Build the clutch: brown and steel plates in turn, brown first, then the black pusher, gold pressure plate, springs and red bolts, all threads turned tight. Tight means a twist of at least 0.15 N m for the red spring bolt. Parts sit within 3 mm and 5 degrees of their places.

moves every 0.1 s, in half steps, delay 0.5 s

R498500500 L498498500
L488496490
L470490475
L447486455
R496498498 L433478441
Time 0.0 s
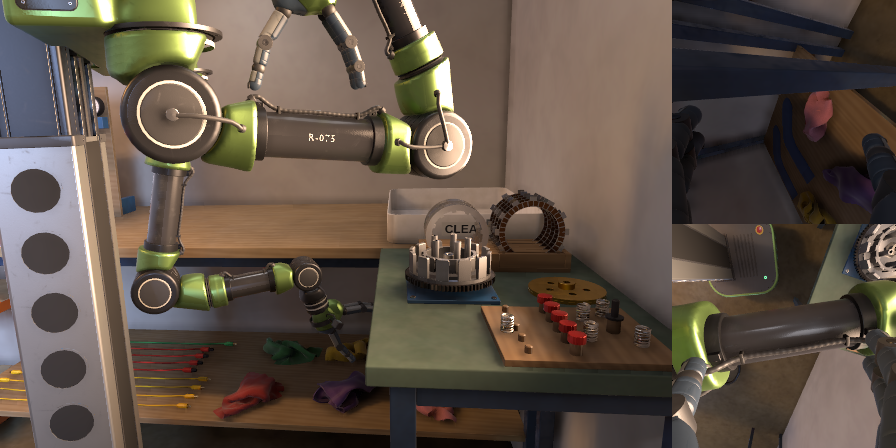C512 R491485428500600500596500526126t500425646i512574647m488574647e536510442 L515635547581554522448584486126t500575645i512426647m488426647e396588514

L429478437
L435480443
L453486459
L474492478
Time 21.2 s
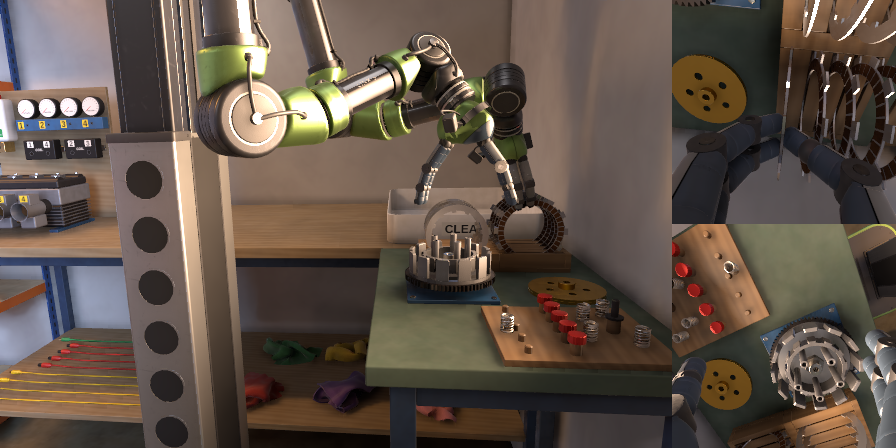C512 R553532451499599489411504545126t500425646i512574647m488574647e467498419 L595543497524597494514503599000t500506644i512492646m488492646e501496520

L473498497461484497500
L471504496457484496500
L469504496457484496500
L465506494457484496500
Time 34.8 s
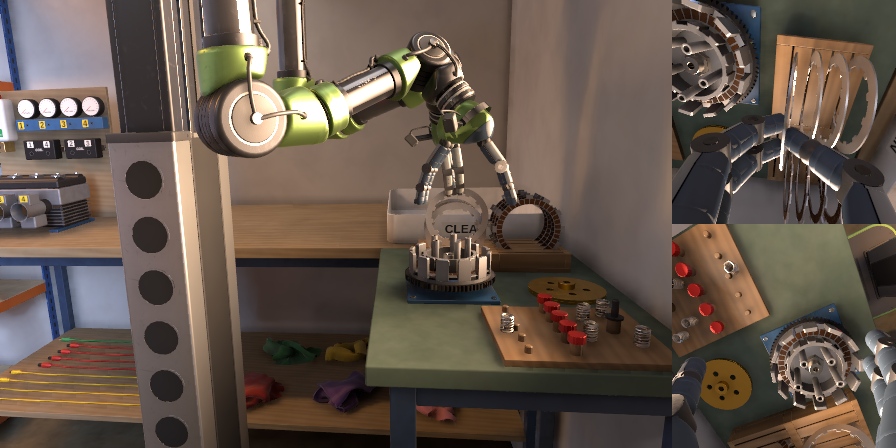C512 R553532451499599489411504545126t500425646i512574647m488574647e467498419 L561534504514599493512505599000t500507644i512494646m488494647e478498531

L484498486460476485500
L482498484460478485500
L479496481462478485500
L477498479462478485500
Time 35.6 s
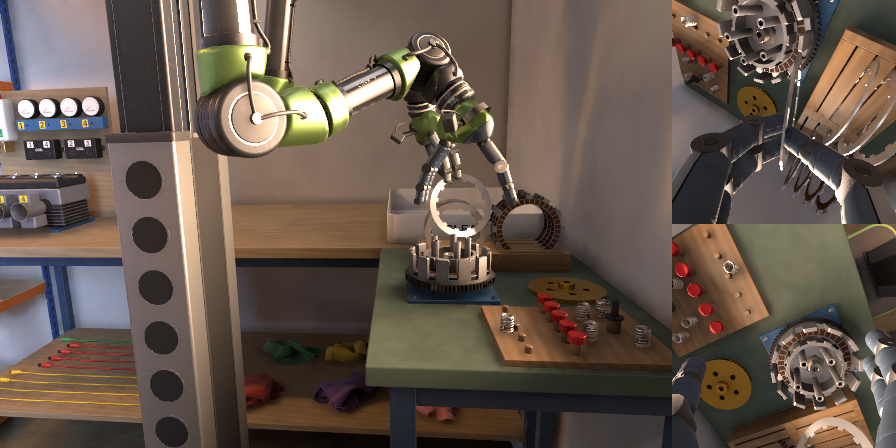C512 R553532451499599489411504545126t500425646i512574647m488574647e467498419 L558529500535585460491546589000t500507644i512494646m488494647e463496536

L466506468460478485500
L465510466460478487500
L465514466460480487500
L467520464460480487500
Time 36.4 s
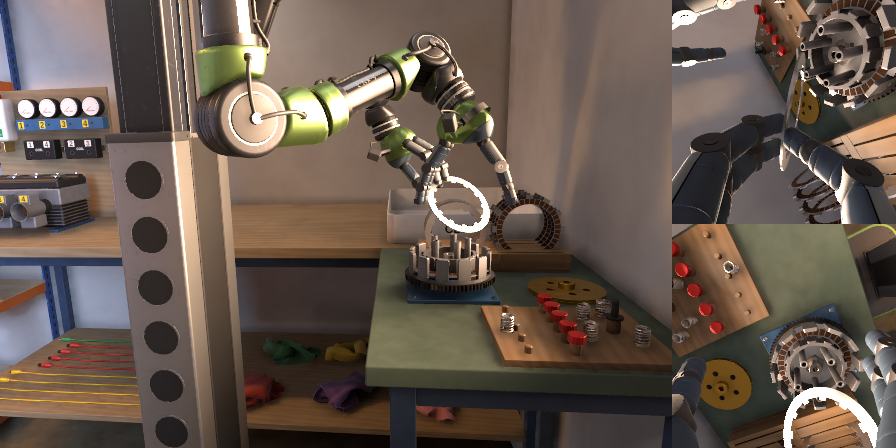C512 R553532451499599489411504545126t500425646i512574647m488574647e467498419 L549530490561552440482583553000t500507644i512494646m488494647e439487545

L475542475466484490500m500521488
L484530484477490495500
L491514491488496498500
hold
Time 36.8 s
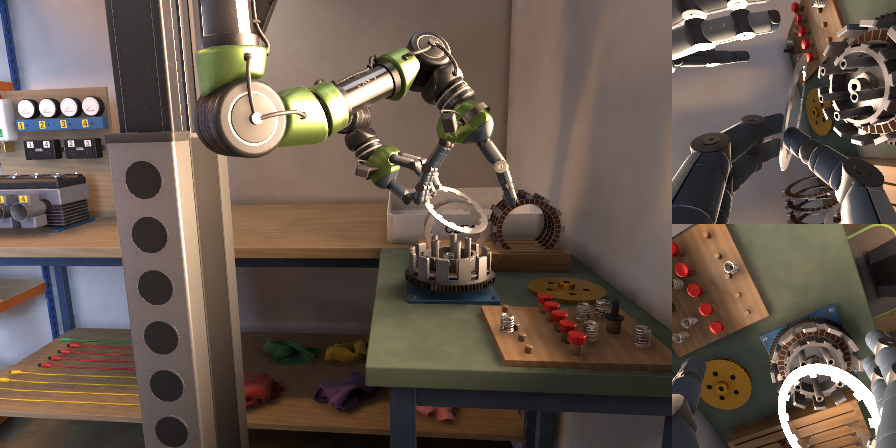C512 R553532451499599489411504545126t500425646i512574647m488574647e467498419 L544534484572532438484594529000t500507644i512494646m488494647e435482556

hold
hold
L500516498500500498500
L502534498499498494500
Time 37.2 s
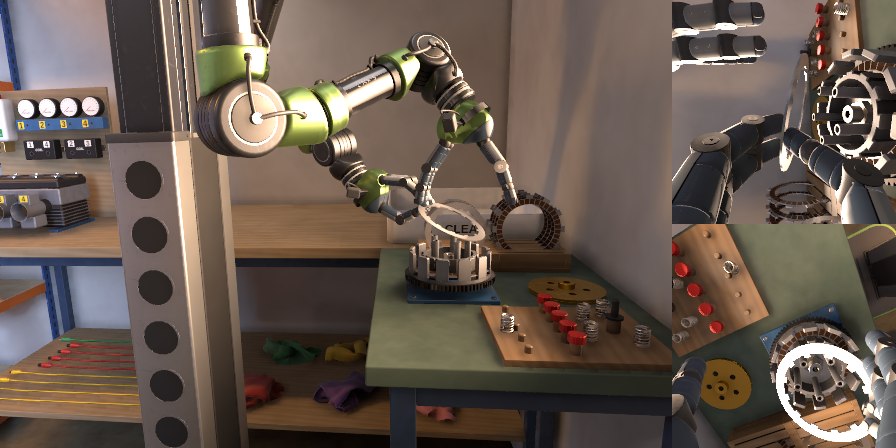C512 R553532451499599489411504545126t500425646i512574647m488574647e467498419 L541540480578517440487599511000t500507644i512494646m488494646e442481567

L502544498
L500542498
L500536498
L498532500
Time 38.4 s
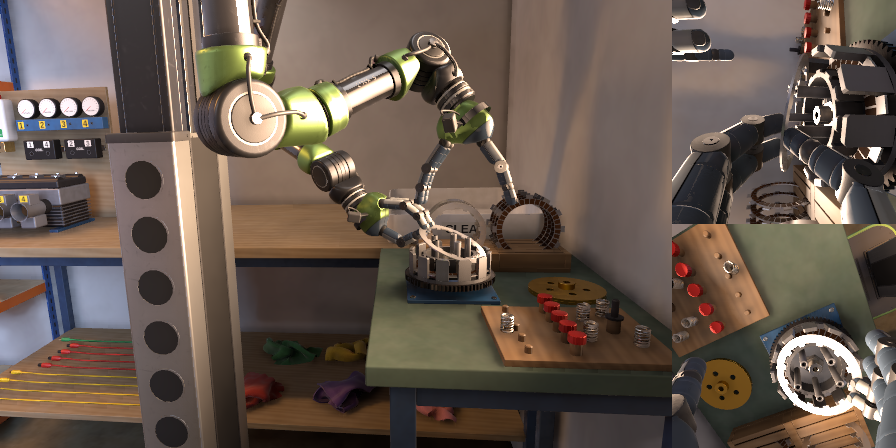C512 R553532451499599489411504545126t500425646i512574647m488574647e467498419 L541551480580514441489599509000t500507644i512494646m488494646e446484566

L487496508524500533500t500502500i500497500m500497500
L485502510527500535500t500503499i500497499m500496499
L485506510527500535500t500508499i500491499m500491499
L487514508529500535500t500511500i500491500m500491500
L489520506527500535500
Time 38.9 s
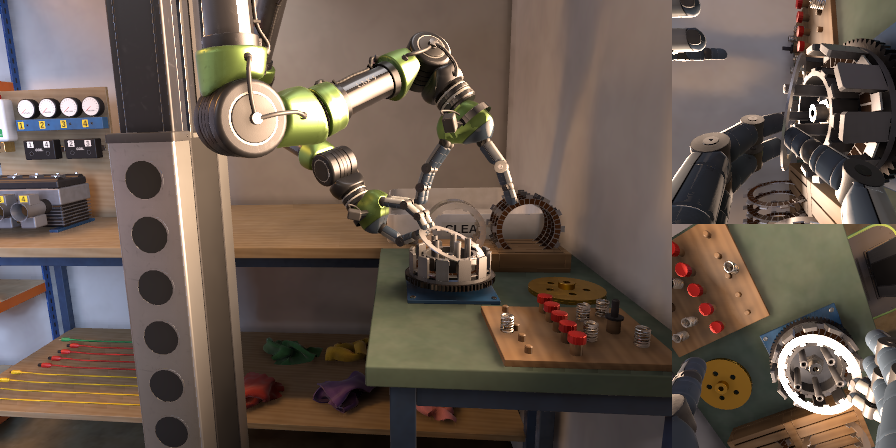C512 R553532451499599489411504545126t500425646i512574647m488574647e467498419 L541551480578522442483597514000t500508645i512493647m488493647e446484566

L494518503519500524500t500503501
L496510501510500513500m500498500
hold
L498500500
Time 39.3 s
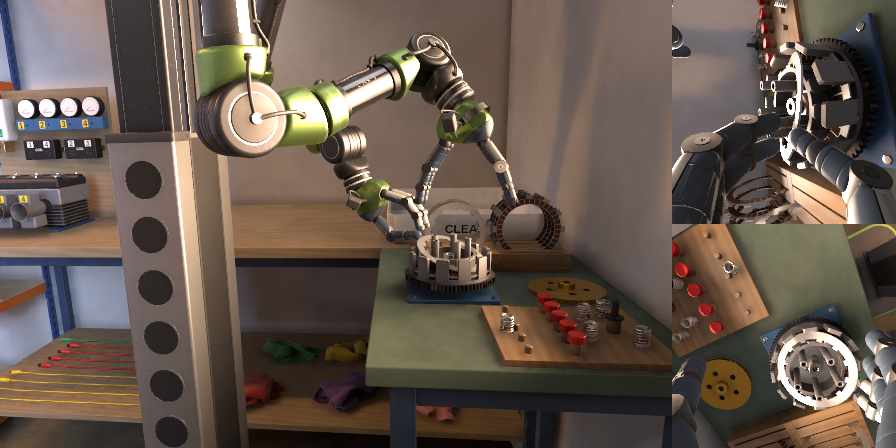C512 R553532451499599489411504545126t500425646i512574647m488574647e467498419 L538552482571547447463588529010t500514644i512487646m488487646e446484564

hold
L500498502502500500500
L507490509510508501500
L516480518521518503500
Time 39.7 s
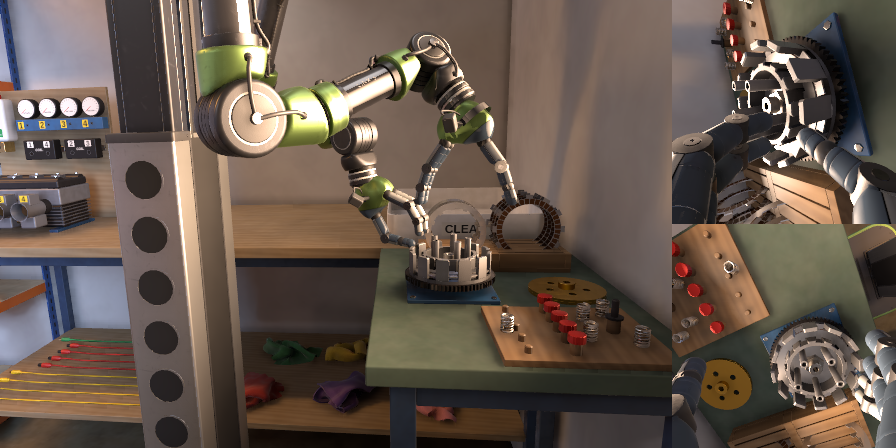C512 R553532451499599489411504545126t500425646i512574647m488574647e467498419 L537555483564561453452579538020t500520645i512482647m488482647e449487560

L532470526529528504500
L544466531533530506500
L559462533535532504500
L569460533535530506500
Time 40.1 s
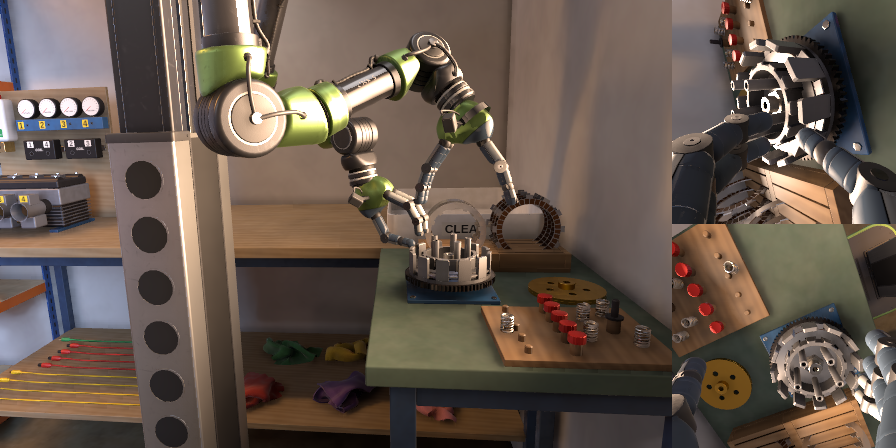C512 R553532451499599489411504545126t500425646i512574647m488574647e467498419 L537555483564562454452579539020t500519645i512482647m488482646e449487560

L579456534535532506500
L587456533535530506500
L593458532535532504500
L597460532535530504500
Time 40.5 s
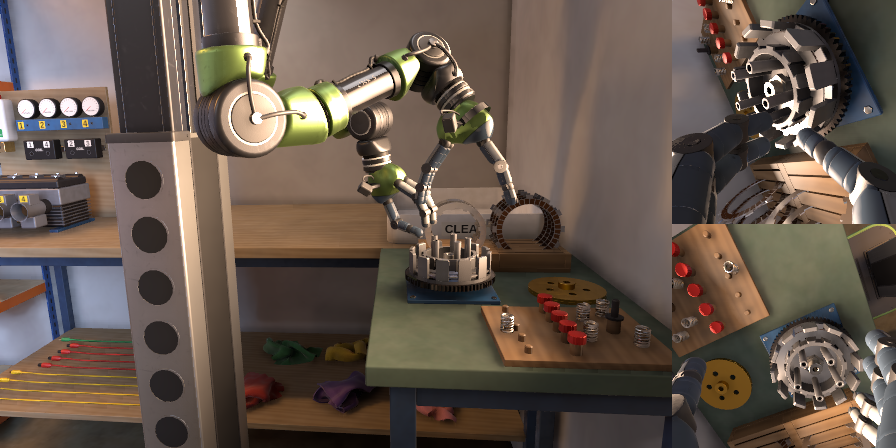C512 R553532451499599489411504545126t500425646i512574647m488574647e467498419 L541551487556569454457571556020t500519645i512482647m488482646e448489552

L599460530537532503500
L598464528537530505500
L596468524537532505500
L592474522535530504500
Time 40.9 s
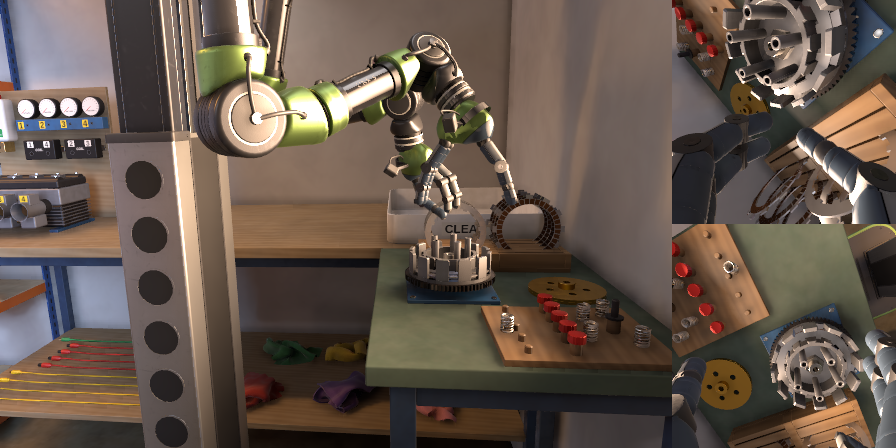C512 R553532451499599489411504545126t500425646i512574647m488574647e467498419 L557544494544581461469554578020t500519645i512482647m488482646e458495540

L583482519535532504500
L575488516535530504500
L562496512533530504500
L549502508531528504500
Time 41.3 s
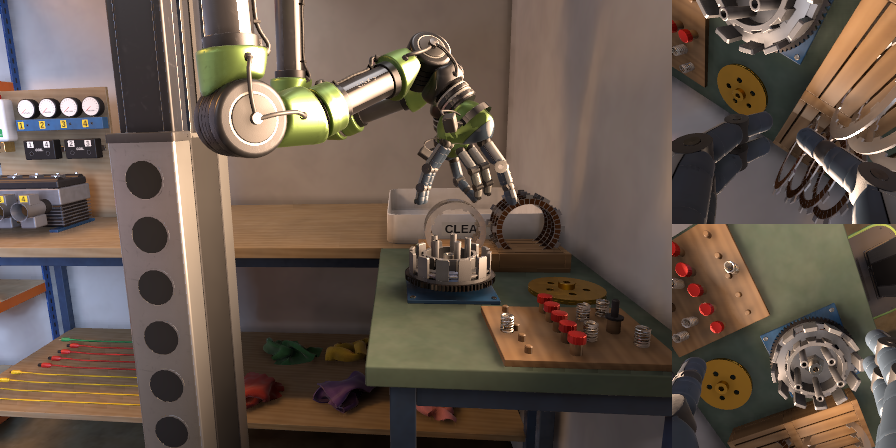C512 R553532451499599489411504545126t500425646i512574647m488574647e467498419 L574537499535589472485535592020t500519645i512482647m488482646e476498531

L531504504520518501500
L512502502510510501500
hold
hold
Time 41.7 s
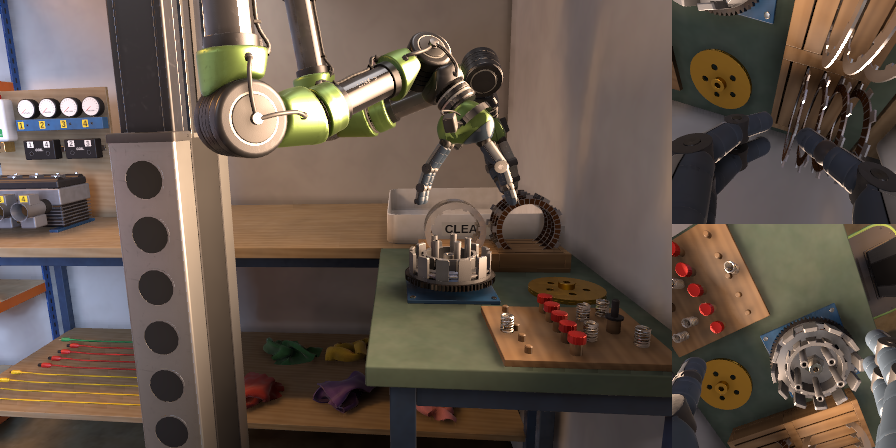C512 R553532451499599489411504545126t500425646i512574647m488574647e467498419 L589535503528595485503515599020t500519645i512482647m488482646e492498525

hold
L504518498500498500500t500496500i500504500m500504500
L507534495500498502500t500496499i500503499m500502499
L509544495t500489496i500509497m500509497
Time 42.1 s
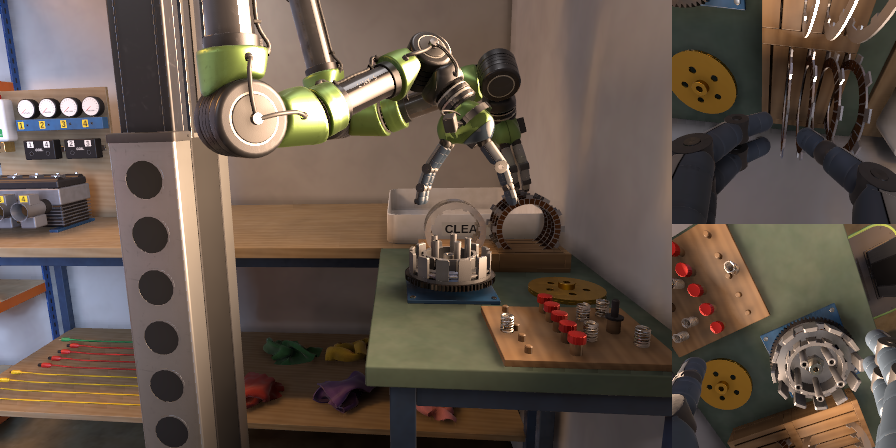C512 R553532451499599489411504545126t500425646i512574647m488574647e467498419 L594535504525597493513503599020t500519645i512482647m488482646e499497522

L510538497t500498499i500502499m500502499
L506524497t500491497i500507498m500507498
Lt500504503i500498502m500498502
L498502500t500497500i500502500m500502500
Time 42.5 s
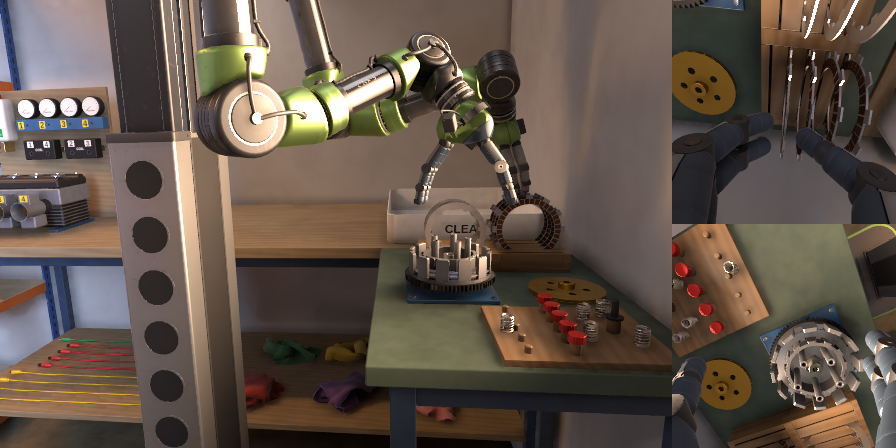C512 R553532451499599489411504545126t500425646i512574647m488574647e467498419 L595537504525597494513503599017t500517645i512484647m488483646e499497522

Lt500505502i500496502m500497502
hold
Lt500499501i500502501m500502501
Li500505500m500504500
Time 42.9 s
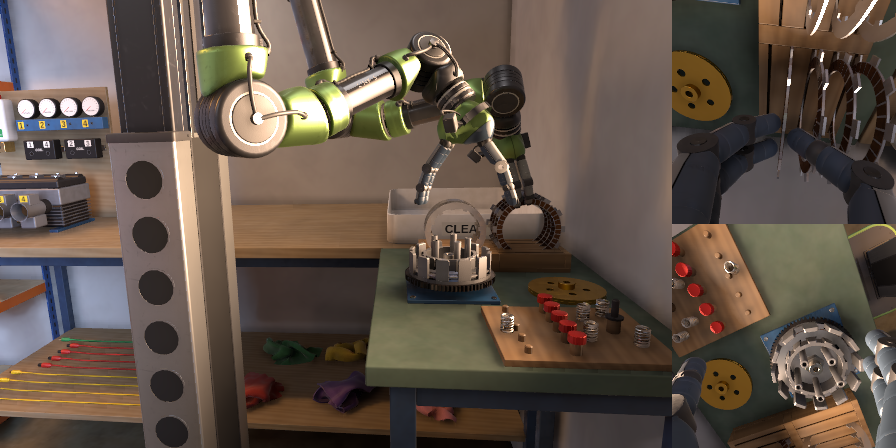C512 R553532451499599489411504545126t500425646i512574647m488574647e467498419 L596543503524597494513503599003t500510643i512490645m488489644e500496521

Lt500497501m500505500
Lt500496500i500505500m500505500
Lt500495500i500505500m500505500
Lt500499500i500501500m500501500
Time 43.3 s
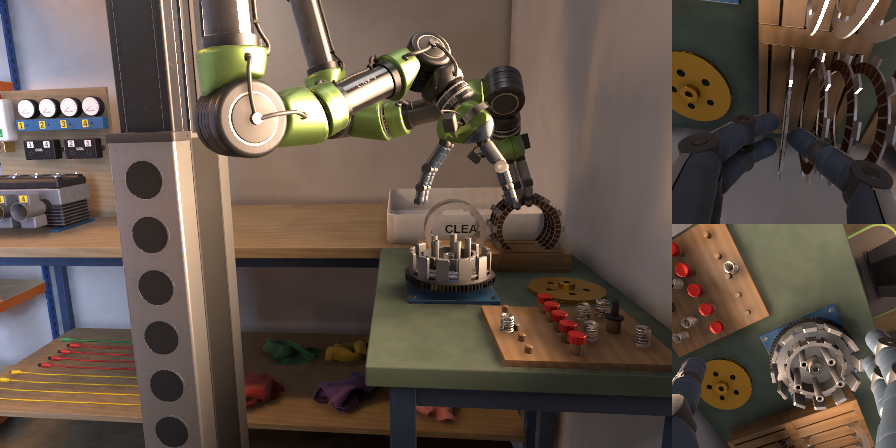C512 R553532451499599489411504545126t500425646i512574647m488574647e467498419 L596543504524597494513503599009t500512645i512487647m488487646e500496521

Lt500490495i500507496m500507496
Lt500481489i500515492m500514492
Lt500475484i500520489m500519489
Lt500477486m500519490
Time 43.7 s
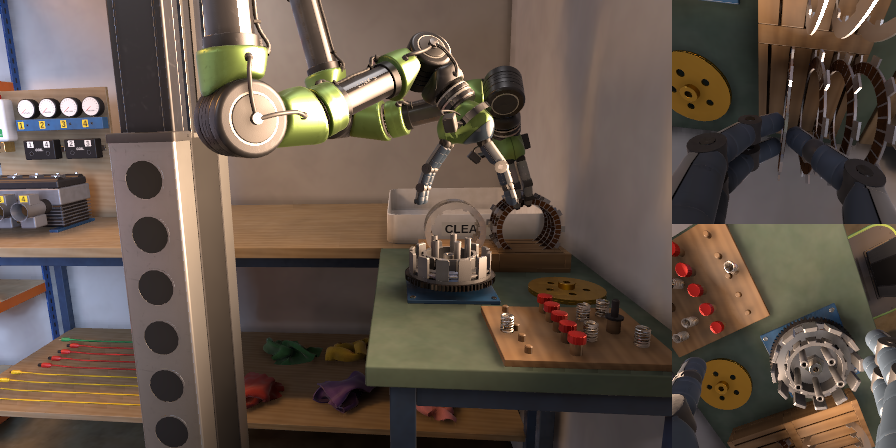C512 R553532451499599489411504545126t500425646i512574647m488574647e467498419 L596543504524597494513503599001t500509646i512492647m488491647e500496521

hold
hold
L498464500
L496432501
L496412499494498499500
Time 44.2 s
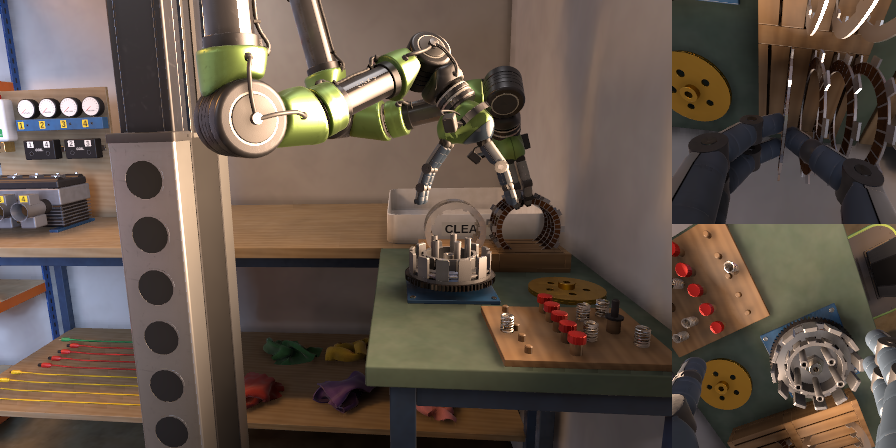C512 R553532451499599489411504545126t500425646i512574647m488574647e467498419 L596544504524597494513503599000t500507644i512493646m488493646e500496521

L490422497488494498500
L485450496475490497500
L479476497467488496500
L473496495459486497500
L469502492457484496500
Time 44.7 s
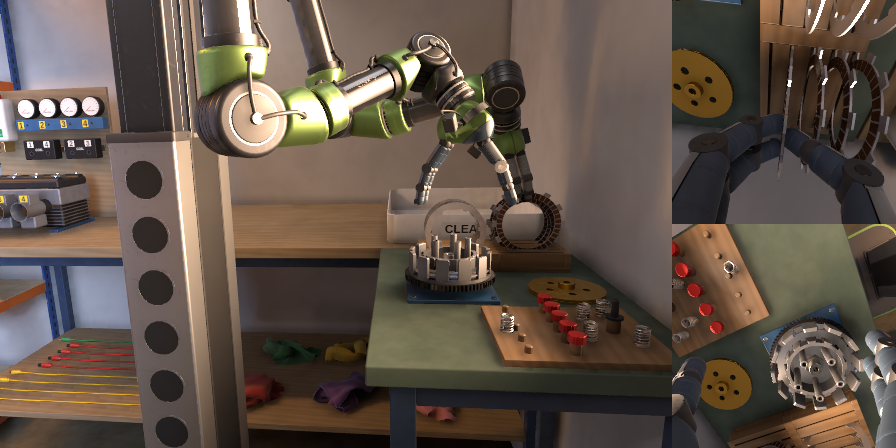C512 R553532451499599489411504545126t500425646i512574647m488574647e467498419 L596539504524597494513503599000t500507644i512493646m488493646e501496521

L464504491457484496500
L462504487457484496500
L458504485457484494500
L456506484457484494500
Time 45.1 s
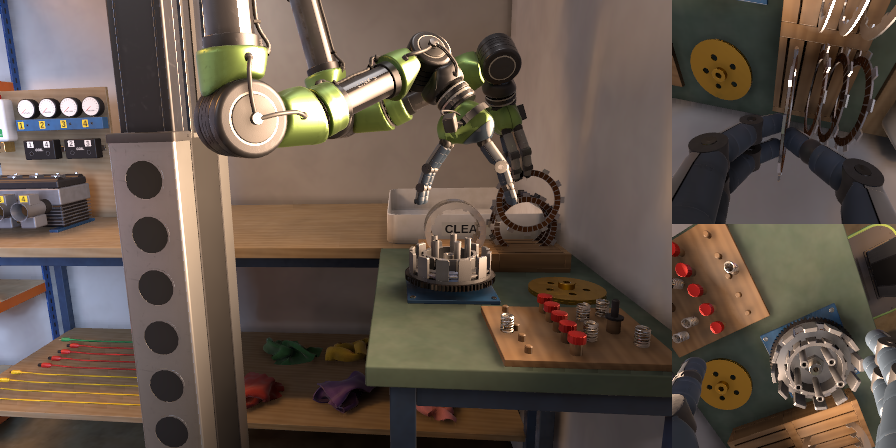C512 R553532451499599489411504545126t500425646i512574647m488574647e467498419 L595529503526595486509513599000t500507644i512493646m488493646e500496522

L449508482457484496500
L445508479457486496500
L441510477457486496500
L436512476457484494500
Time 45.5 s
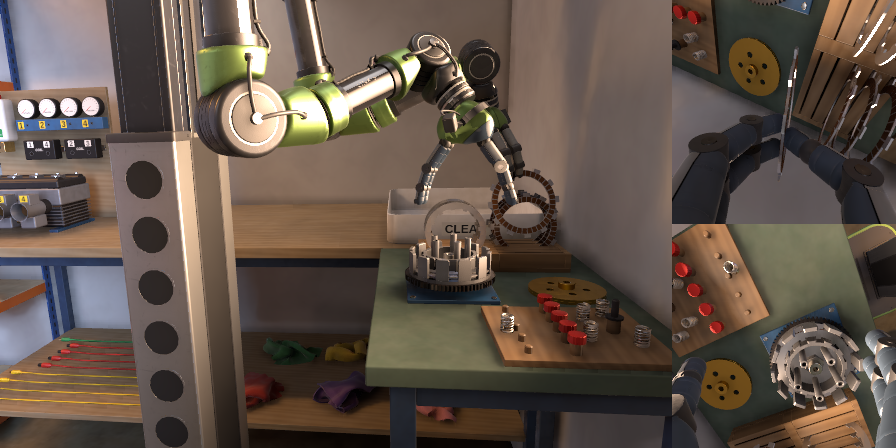C512 R553532451499599489411504545126t500425646i512574647m488574647e467498419 L589529501531587462500540592000t500507644i512493646m488493646e491498526

L430516475455484496500
L424520472455484496500
L417524470457486496500
L413526469457484494500t500479488i500520489
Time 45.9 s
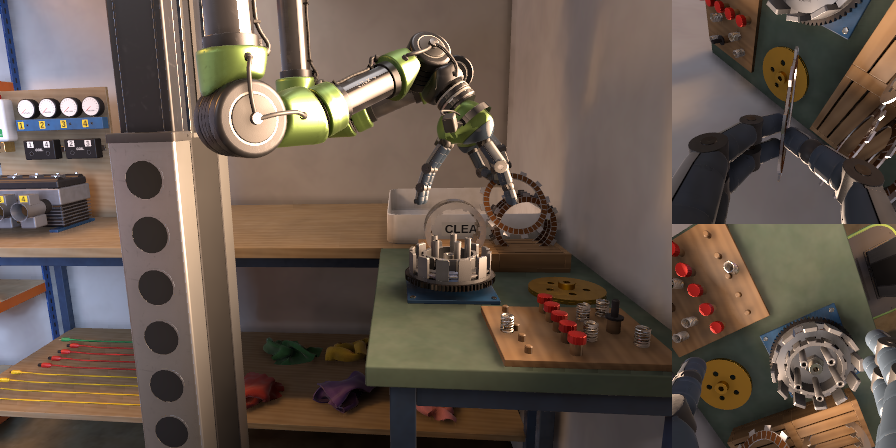C512 R553532451499599489411504545126t500425646i512574647m488574647e467498419 L581530497539574444493562578000t500507644i512493646m488493646e478498529

L407530468457484494500
L401534467457484496500
L403536466461486495500
L412534471465488496500
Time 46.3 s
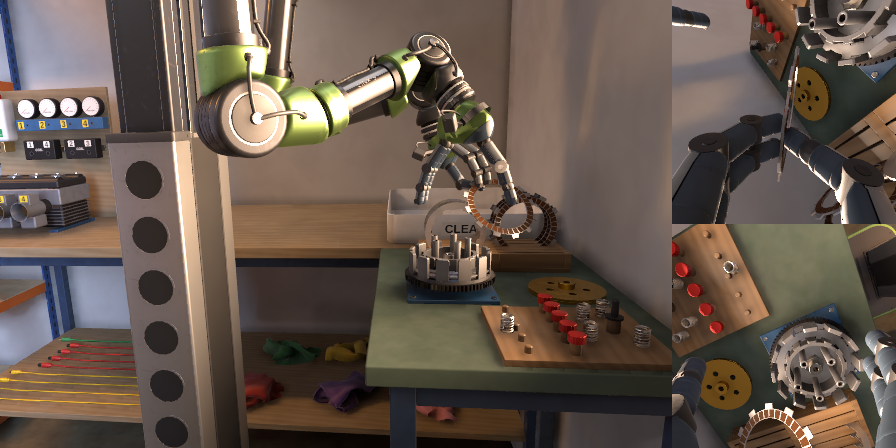C512 R553532451499599489411504545126t500425646i512574647m488574647e467498419 L570533492546556431488581557000t500507644i512493646m488493646e461496531

L441522481477492497500
hold
L494502497
hold
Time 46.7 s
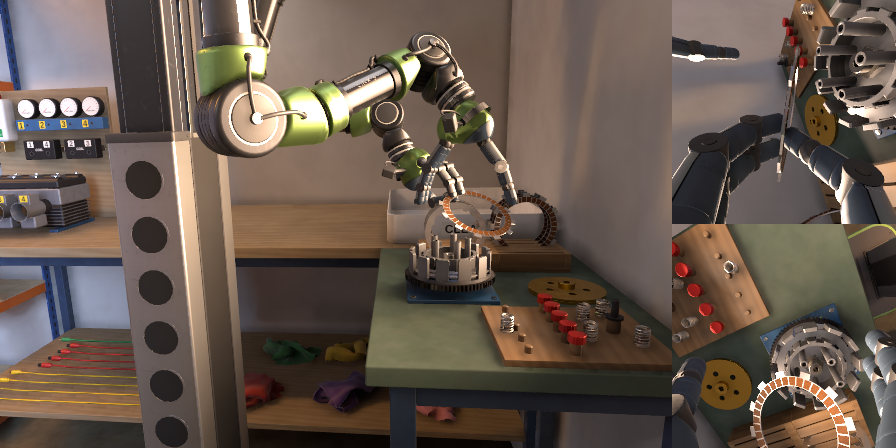C512 R553532451499599489411504545126t500425646i512574647m488574647e467498419 L555537486555535424487593533000t500507644i512493646m488493646e441489534

hold
hold
hold
L500516500500502502500
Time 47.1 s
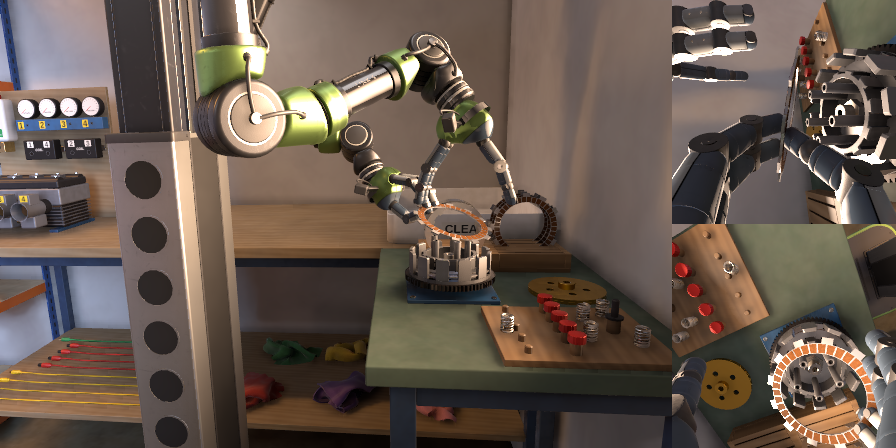C512 R552532451499599489411504545126t500425646i512574647m488574647e467498419 L543541483560522423487598517000t500507644i512493646m488493646e432484539

L500534498501502504500
L500546498
L500544498
L500538500
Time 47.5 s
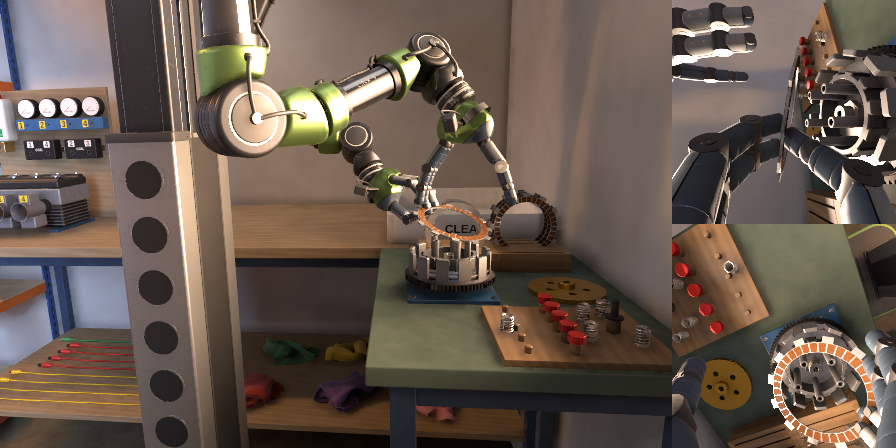C512 R553532451499599489411504545126t500425646i512574647m488574647e467498419 L543542482560522423487598517000t500507644i512493646m488493646e432484539

L500532500
L498520500
hold
hold
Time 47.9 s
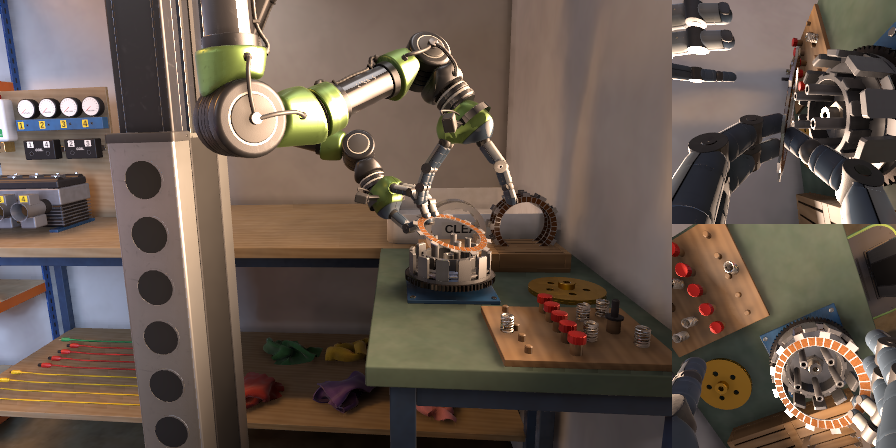C512 R553532451499599489411504545126t500425646i512574647m488574647e467498419 L543547482559523423485597518000t500507644i512493646m488493646e434485538

hold
L500500500509500507500t500484492i500516492m500515493
L496498502516500512500t500494498i500506498m500505498
L493498507525500519500t500501500i500499500m500499500
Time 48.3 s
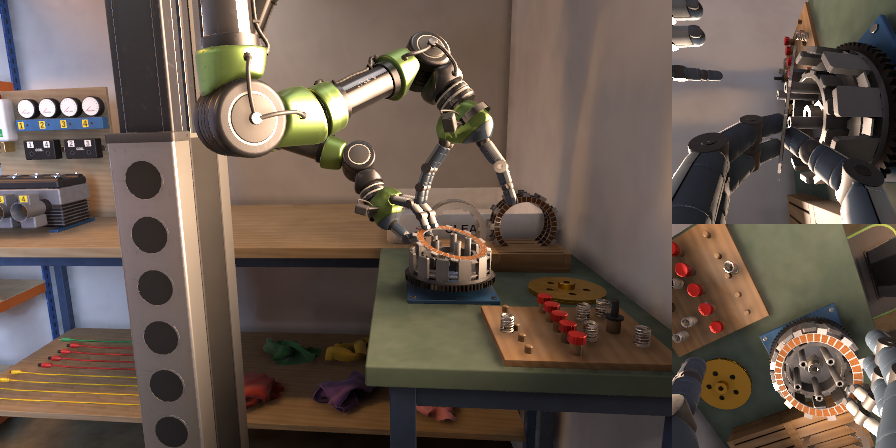C512 R552532451499599489411504545126t500425646i512574647m488574647e467498419 L543552483559523423485597517000t500507644i512493646m488493646e436486538

L489500509529500522500t500502499i500498500m500498500
L489502511531498524500t500502499i500497500m500497500
L489506511531498524500t500503500i500496500m500496500
L493510509533500524500t500509500i500491500m500492500
L495510507531500522500t500508501
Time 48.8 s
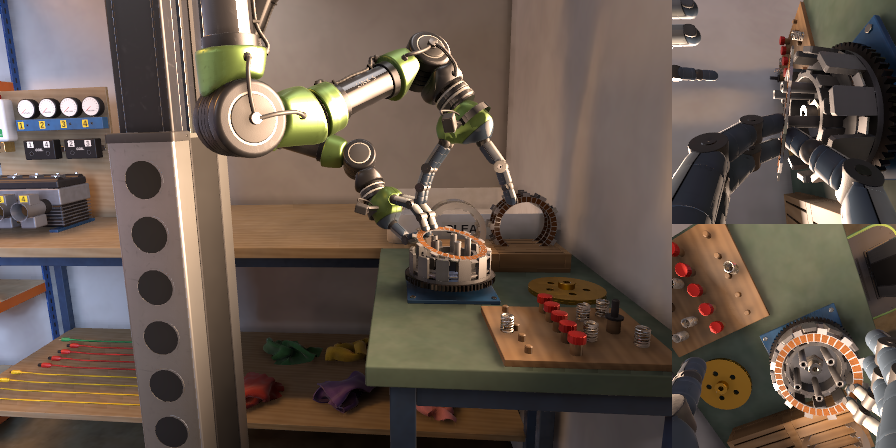C512 R553532451499599489411504545126t500425646i512574647m488574647e467498419 L543553483558528424482596521000t500508645i512493646m488493646e436486539

L497508504522500517500
Lt500506501
Lt500507502
Lt500508502
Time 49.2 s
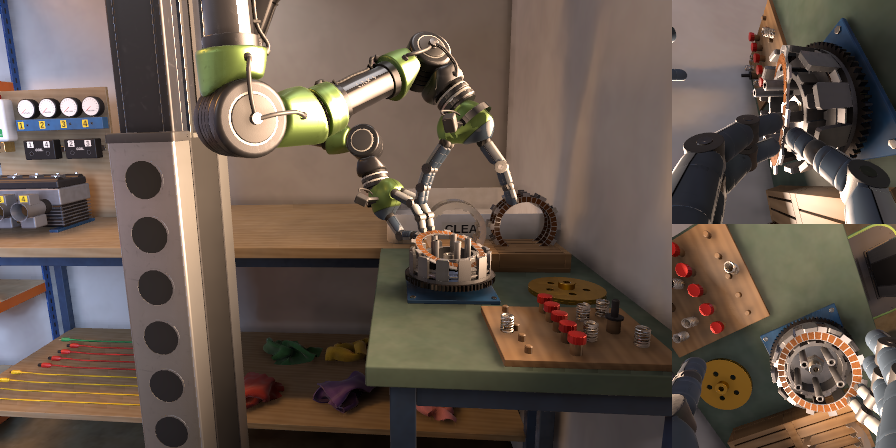C512 R553532451499599489411504545126t500425646i512574647m488574647e467498419 L541554485553548431469587538004t500511644i512490646m488489646e438487543

Lt500509503
Lt500510503
L498504500509500507500t500511503
L498506498520500516500t500512503
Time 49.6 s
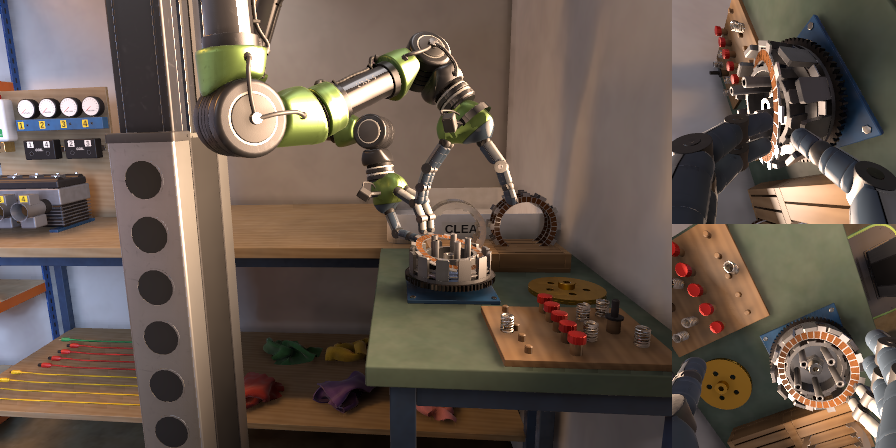C512 R553532451499599489411504545126t500425646i512574647m488574647e467498419 L540555486547563439460577550015t500514644i512482646m488483646e444489545

L500506498529500522500t500512504
L500508498531502524500t500513504
L498508500531502524500t500515504
L500506498529502522500t500505501
L500512498522500515500t500495498
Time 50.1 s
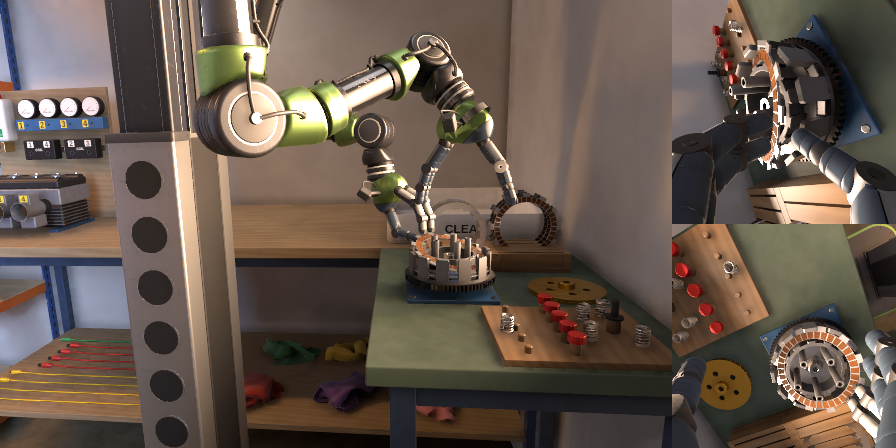C512 R552532451499599489411504545126t500425646i512574647m488574647e467498419 L540555486547565440460576551016t500515644i512482646m488482646e444489545

L500522498t500492498
L498526498
L496520501
hold
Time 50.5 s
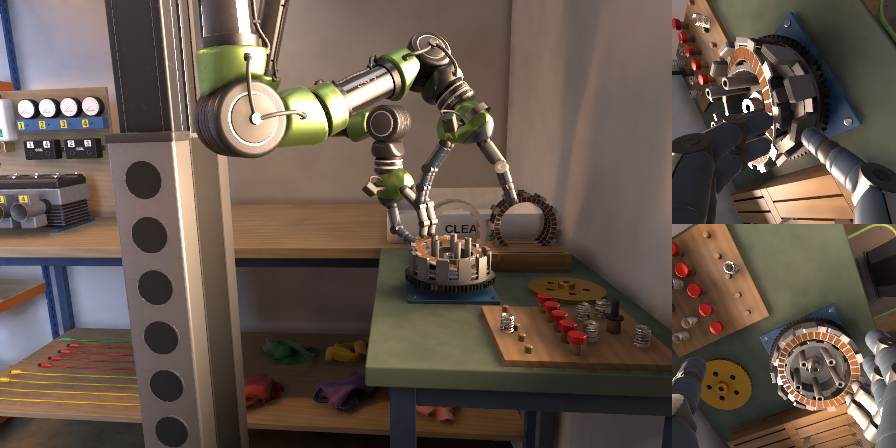C512 R553532451499599489411504545126t500425646i512574647m488574647e467499419 L540557486537580453451560563027t500526647i512482646m488482646e454493545

hold
L498498502
L496498502
hold
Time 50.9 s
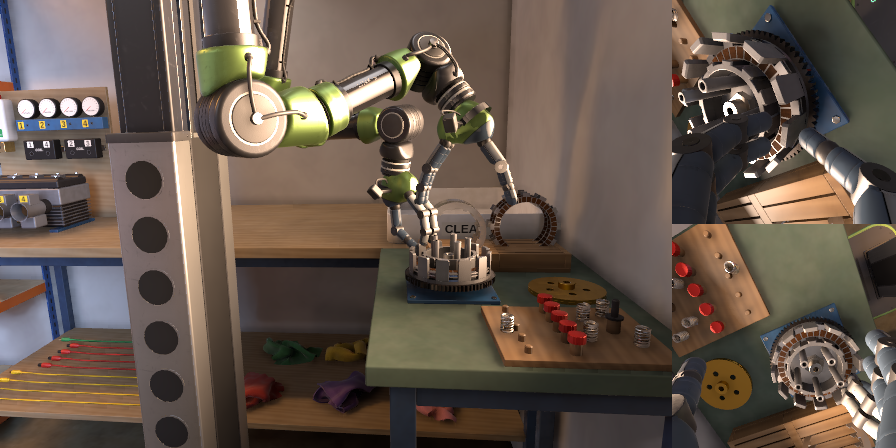C512 R553532451499599489411504545126t500425646i512574647m488574647e467498419 L540560486531587461447550569021t500521646i512482646m488482646e460495542

L494500503
L496498502
L496498502
L496496502
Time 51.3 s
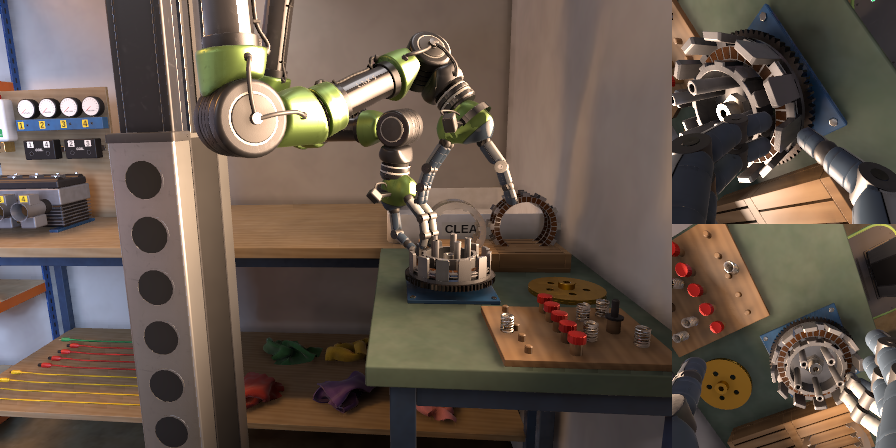C512 R553532451499599489411504545126t500425646i512574647m488574647e467498419 L540561486531586461447550569021t500520646i512482646m488482646e460495543

L496490501
L498470500
L502448502500502500500
L513438521508510497500
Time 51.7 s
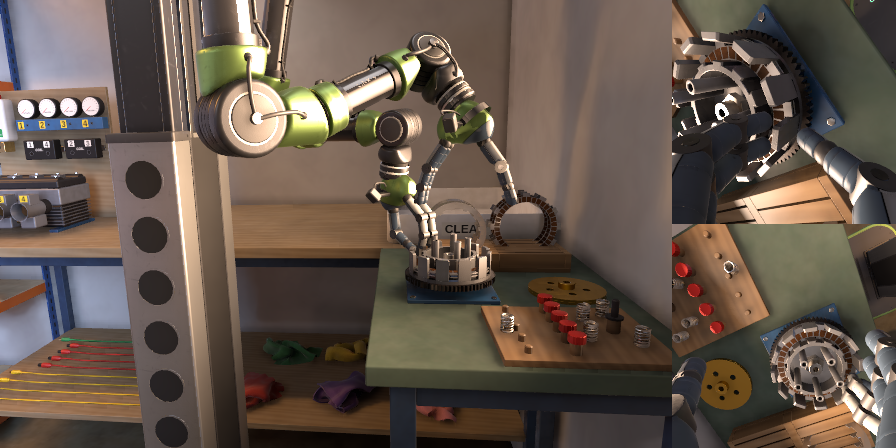C512 R553532451499599489411504545126t500425646i512574647m488574647e467498419 L540561487531587461447550569021t500520646i512482646m488482646e459495543

L524440545516520496500
L532446560523528493500
L535450564525530493500
L532456558527532492500
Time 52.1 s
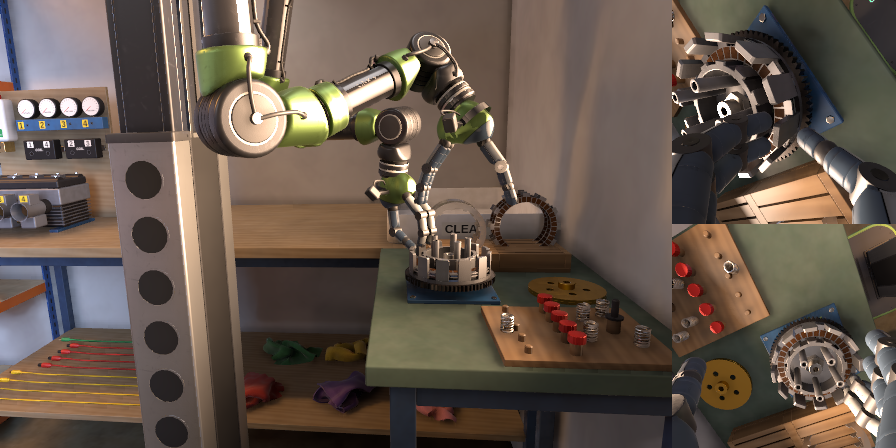C512 R553532451499599489411504545126t500425646i512574647m488574647e467498419 L539559487531586461447550569021t500520646i512482646m488482646e459495543

L529460553527532492500
L526466543529534492500
L525472537529532492500
L522478531529532492500
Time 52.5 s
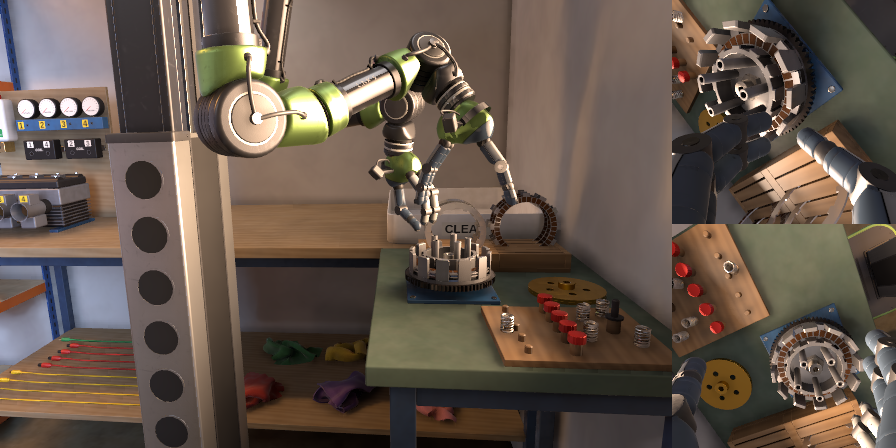C512 R553532451499599489411504545126t500425646i512574647m488574647e467498419 L543549493529588464455546577021t500520646i512482646m488482646e459495541

L522484527529532492500
L521488523529532492500
L521492519527532490500
L520494516527532490500
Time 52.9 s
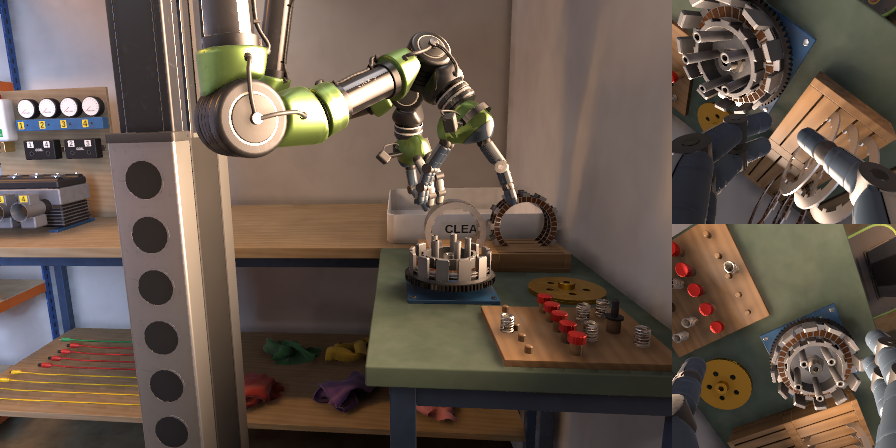C512 R553532451499599489411504545126t500425646i512574647m488574647e467498419 L549542503527592473474534590021t500520646i512482646m488482646e461496538

L516498512523528493500
L511500507518520496500
hold
hold
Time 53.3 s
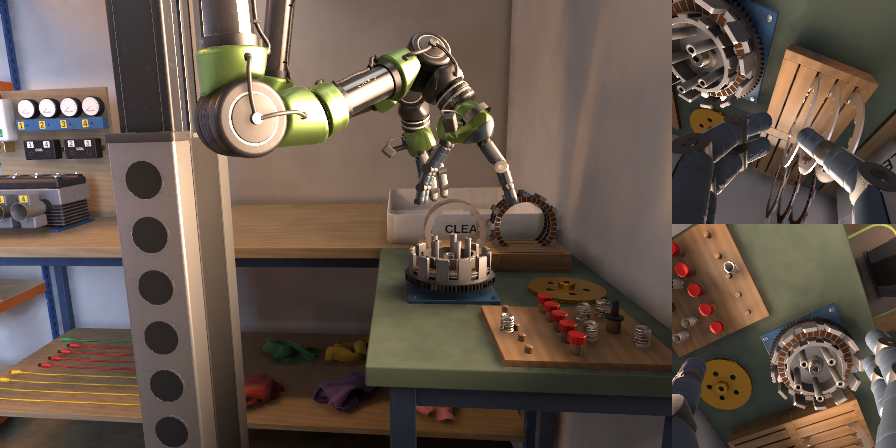C512 R553532451499599489411504545126t500425646i512574647m488574647e467498419 L552539508526595482492520598021t500520646i512482646m488482646e463496538

hold
hold
L510504499499500510500t500499500
L522510497501500522500t500492498i500505499m500505499
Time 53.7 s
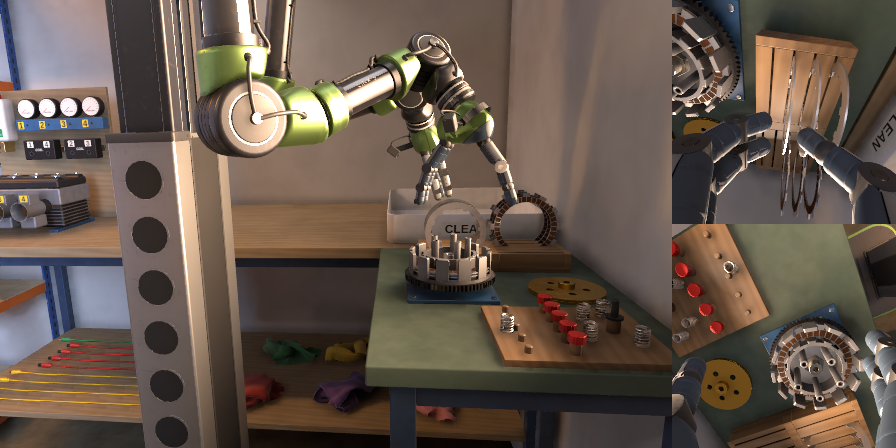C512 R553532451499599489411504545126t500425646i512574647m488574647e467498419 L556538512528596493512504599021t500520646i512482646m488482646e463496539

L528516496501500526500t500497500i500503500m500503500
L526522497503500522500t500494498i500505499m500504499
L516528496502500514500t500486494i500511496m500511496
L506528497t500497499i500502499m500502499
L500520498t500493497i500506498m500506498
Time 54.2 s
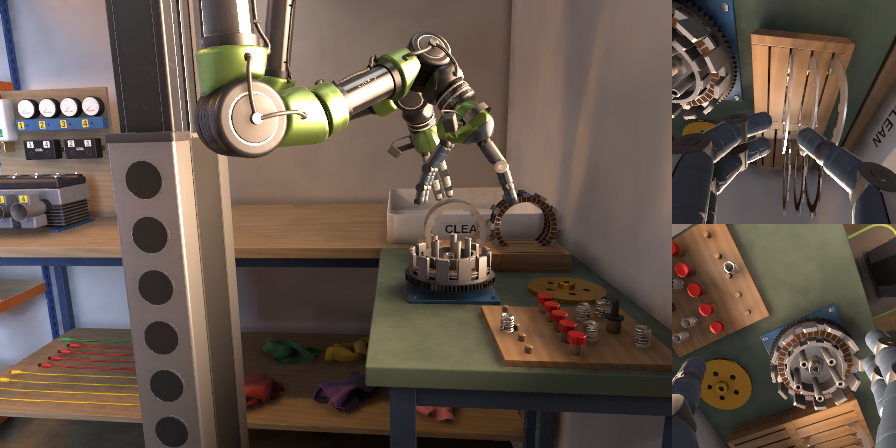C512 R553532451499599489411504545126t500425646i512574647m488574647e467498419 L557539512528596494513503599020t500519646i512482646m488482646e464496538

Lt500509504i500495503m500495503
L498502500t500508504
Lt500509504
Lt500503502
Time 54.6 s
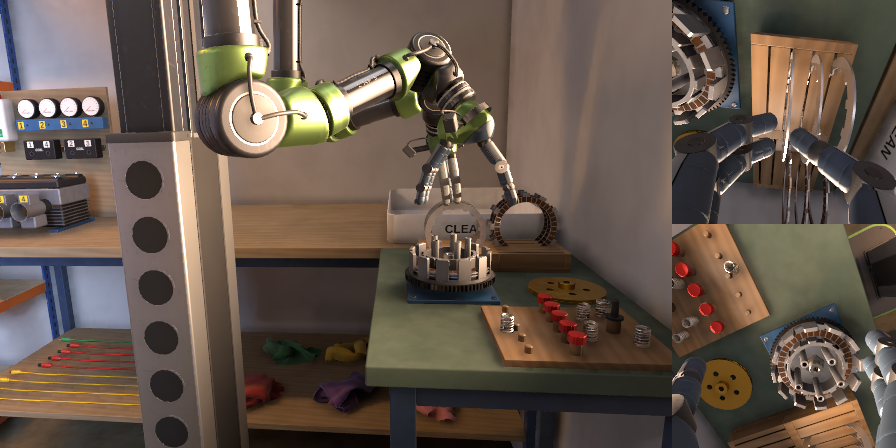C512 R553532451498599489411503545126t500425646i512574647m488574647e467498419 L562543511514599495513504599006t500511643i512488645m488488645e473498532

Lt500501500
Lt500495500i500505500m500505500
Lt500494500
Li500506500m500505500
